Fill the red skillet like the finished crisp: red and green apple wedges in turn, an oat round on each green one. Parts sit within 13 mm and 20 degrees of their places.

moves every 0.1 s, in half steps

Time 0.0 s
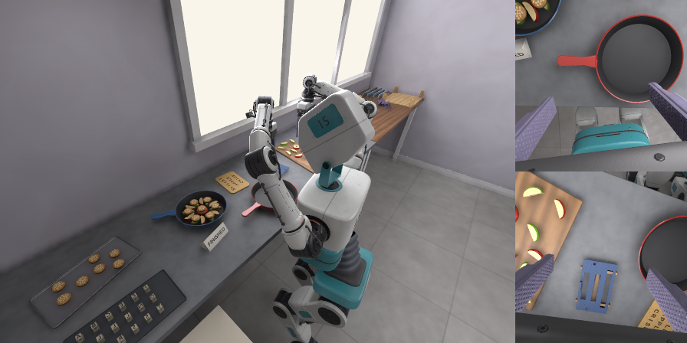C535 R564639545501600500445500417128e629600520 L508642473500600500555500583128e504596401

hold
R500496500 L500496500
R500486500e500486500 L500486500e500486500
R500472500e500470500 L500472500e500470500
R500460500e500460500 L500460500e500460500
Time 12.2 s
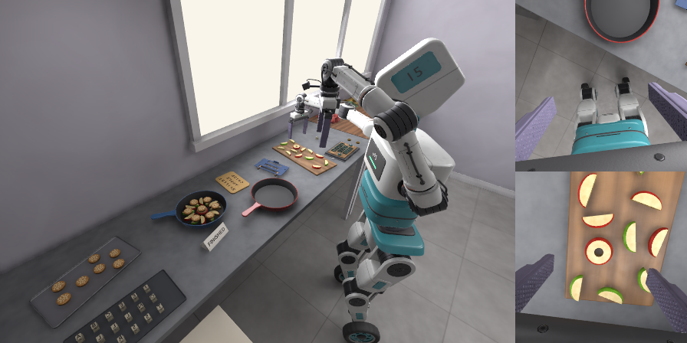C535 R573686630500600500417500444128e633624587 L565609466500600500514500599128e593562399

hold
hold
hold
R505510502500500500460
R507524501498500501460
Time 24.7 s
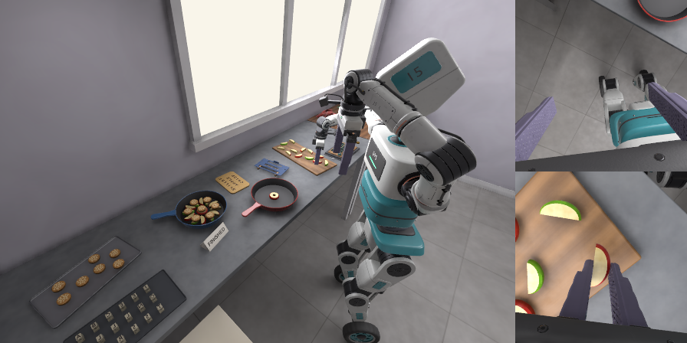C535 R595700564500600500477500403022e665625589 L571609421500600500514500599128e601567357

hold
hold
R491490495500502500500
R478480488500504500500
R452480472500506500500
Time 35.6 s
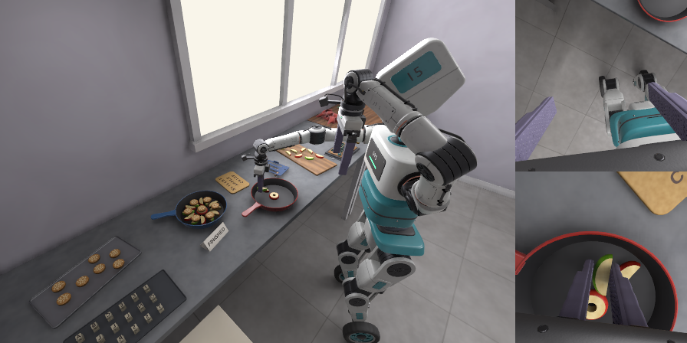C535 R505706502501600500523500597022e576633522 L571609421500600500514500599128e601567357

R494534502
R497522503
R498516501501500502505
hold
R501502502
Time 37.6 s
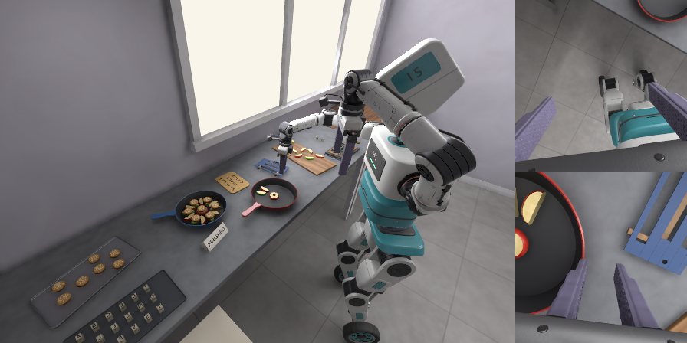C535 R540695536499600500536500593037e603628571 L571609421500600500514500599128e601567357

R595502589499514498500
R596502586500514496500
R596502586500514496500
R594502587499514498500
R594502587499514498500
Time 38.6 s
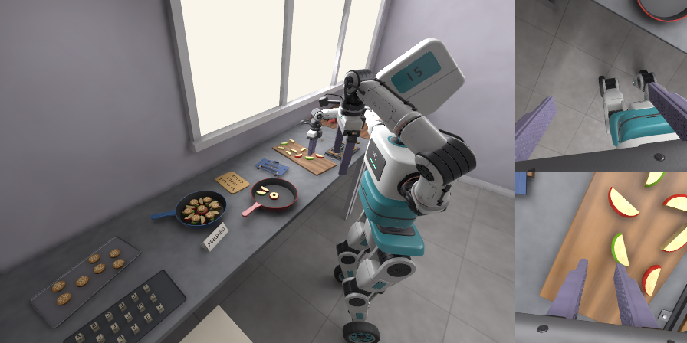C535 R592695585499600500558501582037e665626589 L571609421500600500514500599128e601567357

R580506575501506497500
R566508562501506497500e557498486
R545512542e537504489
R526514526
R511510511
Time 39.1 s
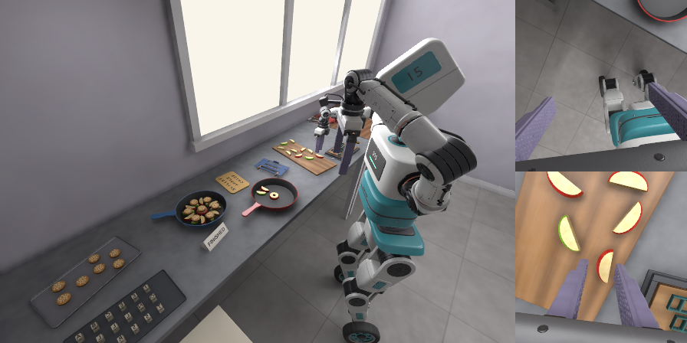C535 R606698598500600500560500580037e679625585 L571609421500600500514500599128e601567357

R503504503
hold
hold
R503510501500502500500
R507522501
R505534502500502500500
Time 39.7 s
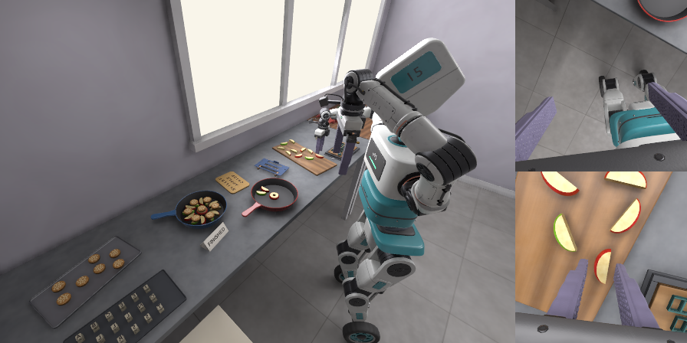C535 R607701598501600500561500579037e679625585 L571609421500600500514500599128e601567357

R503540501
R501536502
R500526500
R502518499
R500512500
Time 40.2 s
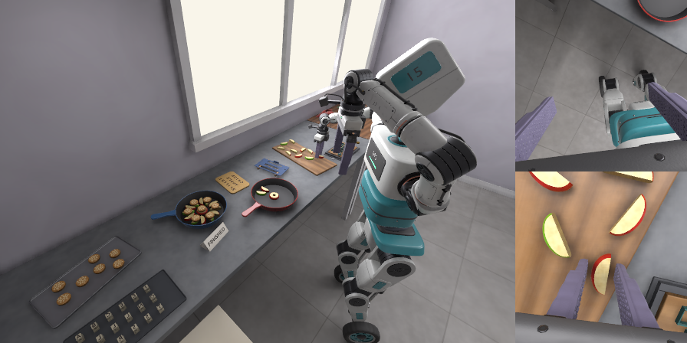C535 R607709598501600500561500579037e678625585 L571609421500600500514500599128e601567357

hold
hold
R499500498501502502483
hold
R500500500500500500500
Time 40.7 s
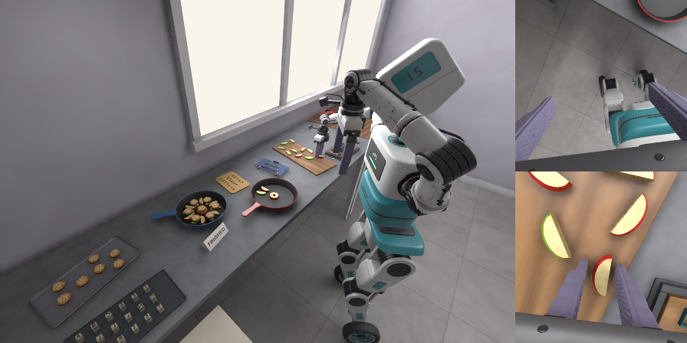C535 R607710598500600500562500578037e679625585 L571609421500600500514500599128e601567357

hold
hold
hold
R500498500
R500494500
R500486500500500500497
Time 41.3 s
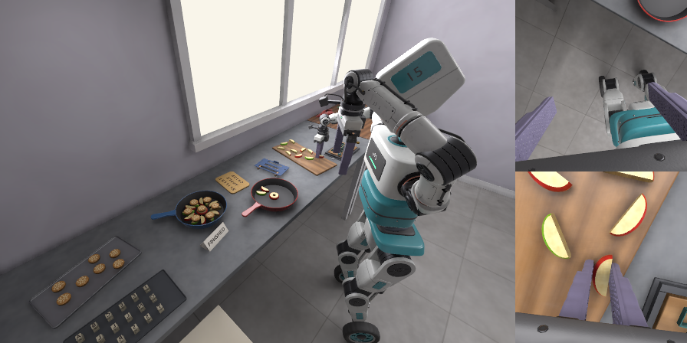C535 R607709598500600500562500579022e678624585 L571609421500600500514500599128e601567357

R500474500
R500464500
R500462500
R500466500
R500480500
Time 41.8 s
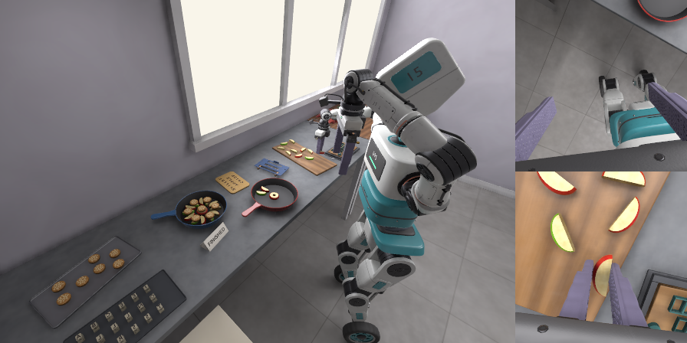C535 R607700598500600500562500579022e680624585 L571609421500600500514500599128e601567357

hold
hold
hold
hold
R493490494500498500500
R485482485500496500500
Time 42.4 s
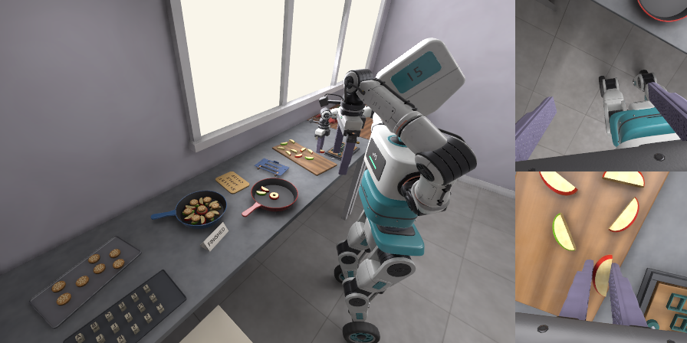C535 R606699598500600500561500579022e680624585 L571609421500600500514500599128e601567357

R466480464500494500500
R448484446500492500500
R430490429500488500500
R418496417500484500500
R414498412500480500500
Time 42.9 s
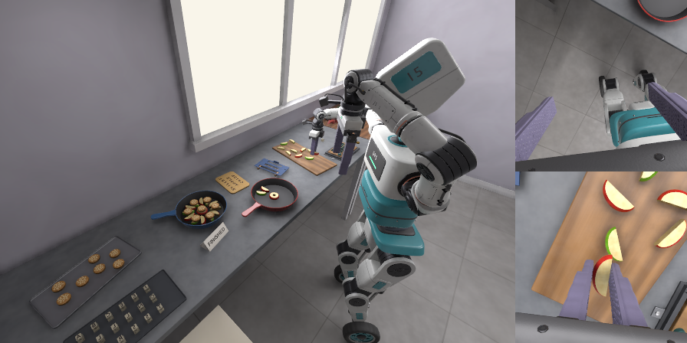C535 R591695581500600501553499585022e665625589 L571609421500600500514500599128e601567357

R414500412499478498500
R412500411498476501500e391506503
R414500410498472501500e392502494
R414500412501472502500e389504483
R413500413501472502500e390506474
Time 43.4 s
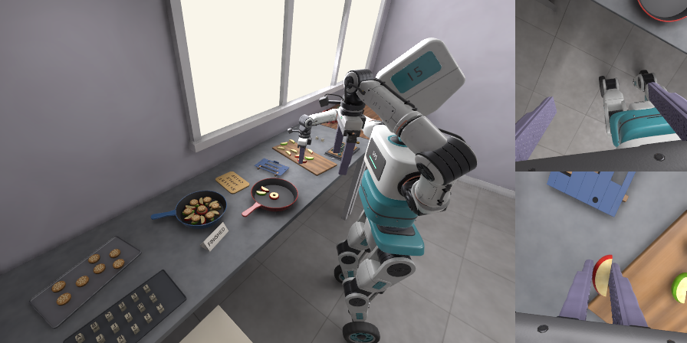C535 R567695556501600501531499595022e634628587 L571609421500600500514500599128e601567357

R413500413498470501500e387502462
R414500412498470501500e392502453
R414500410499470503500e397502445
R412498411499470503500e403500436
R412498411501472502500
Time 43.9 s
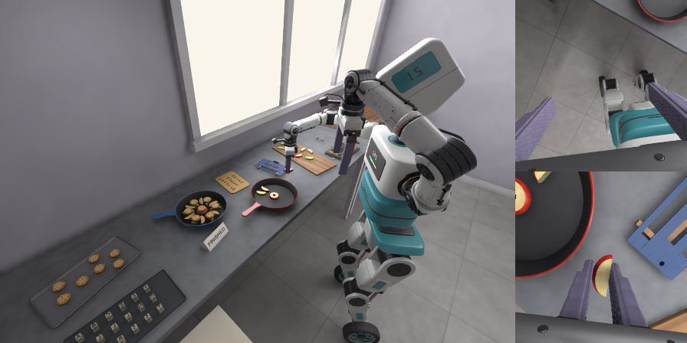C535 R543695531501600500502500600022e604628572 L571609421500600500514500599128e601567357

R414500412501474502500
R413500413499476503500
R412500411499478503500
R412502411499480503500
R413508414501484502500
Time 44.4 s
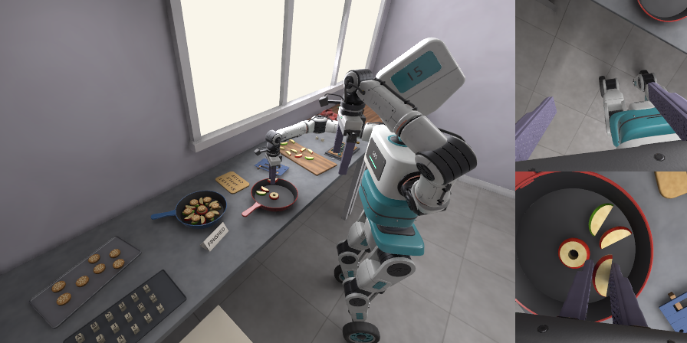C535 R519696506501600500480500598022e582628544 L571609421500600500514500599128e601567357

R426524429502488504500
R442538444500490504500
R460548466499494503500
R476554484501496502500
R490548496
